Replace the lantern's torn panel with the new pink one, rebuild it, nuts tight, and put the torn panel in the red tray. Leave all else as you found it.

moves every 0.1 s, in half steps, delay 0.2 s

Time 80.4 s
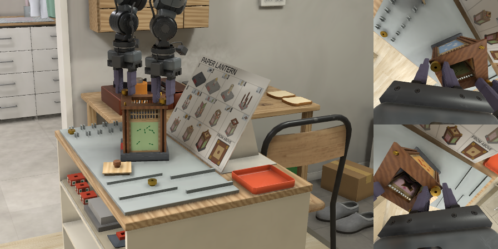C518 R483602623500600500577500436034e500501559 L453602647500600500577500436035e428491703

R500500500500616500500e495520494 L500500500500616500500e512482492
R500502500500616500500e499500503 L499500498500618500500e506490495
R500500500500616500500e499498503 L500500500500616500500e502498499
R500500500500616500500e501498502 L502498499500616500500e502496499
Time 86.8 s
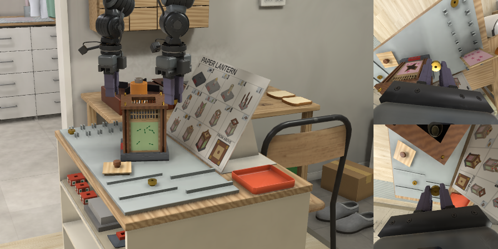C518 R491601605500600500579500562022e507487549 L438610661500600500533500594022e402504716

R500584500499602498500 L456562547500546500500
R500584500499600498500 L455562545500546500500
R500584500502600499500 L455560545500546500500e476504505
R500582500502600499500 L454560543500546500500e475510504
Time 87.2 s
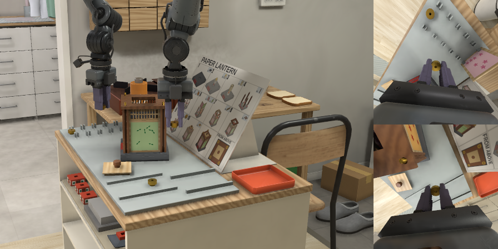C518 R492618604500600499599500489022e502505548 L428624671500600500563500578022e394506718

R500580500501592497500 L460558540499542498500e470518502
R498574501499580498500 L462556537499536498500e465526497
R500558500500556500500 L475546526500526500500e479524493
R502542499502530499500 L487536513500514500500e496520491
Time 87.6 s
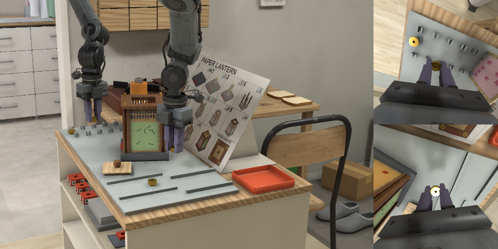C518 R492635604500600500572500431022e496517547 L420636680500600500583500556022e390508719

R503526501502512499500 L499524503
R501514502500504500513 L498514501500502500513
L501506502
hold
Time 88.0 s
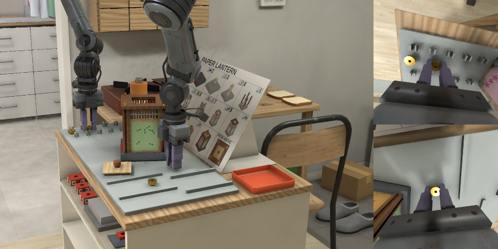C518 R492645604500600500550500413022e490525549 L416645683500600500589500545022e387513717

hold
hold
R500500500
hold
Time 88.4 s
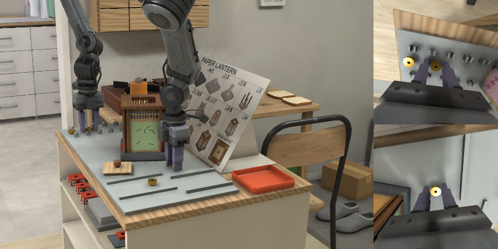C518 R492645604500600500549500413035e490525550 L416645683500600500590500544035e388513717

hold
R498488501 L500488500
R497470499500500500514 L502472499500500500496
R492444497500504500500 L511446499500504500500
R481420494500510500500 L520422499500510500500
